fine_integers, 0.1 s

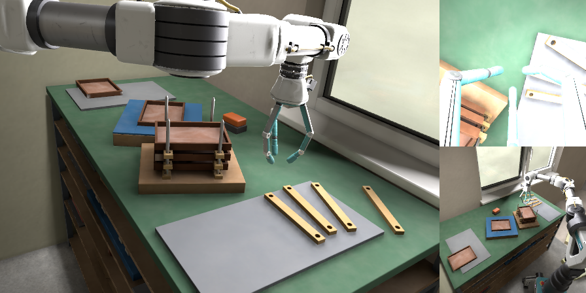R 343 -738 878, 0 0 -100, -90 -43 0, 39, tips 0 -26 200, 22 13 200, -23 13 200. Base. Camera -487 -736 1290, 88 16 -44, 21 -97 8
34320,-73803,87807,26508,-16822,44,3949,0,-2593,19985,2248,1310,19952,-2290,1331,19970,0,0,0

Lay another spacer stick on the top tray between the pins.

34334,-73842,87721,26520,-16830,-8,3955,0,-2613,19989,2300,1272,20012,-2315,1356,19977,442,608,-350
